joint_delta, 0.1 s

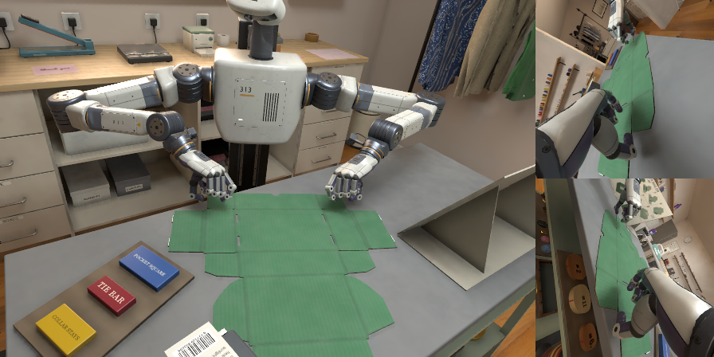R joints 66 67 -66 134 70 -47 -6, 462 -139 19, 39 7 -92, 33 92 21, 28, tips 16 18 107, 16 77 107, 6 44 75, -10 40 67, -22 39 60. L joints 72 81 -73 132 85 -39 -22, 457 207 19, 39 -6 -92, -35 91 -21, 27, tips 16 -18 107, 16 -76 108, 6 -44 74, -10 -40 66, -22 -39 59. Torso joints 553. Base. Camera 1174 -130 562, -83 15 -54, 11 99 10

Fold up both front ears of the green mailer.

R495503498503495504501501t500500500i500500500m500500500r500500500l500500500 L494506497505495507500501t500501499i500499500m500500500r500500500l500500500 B500500500
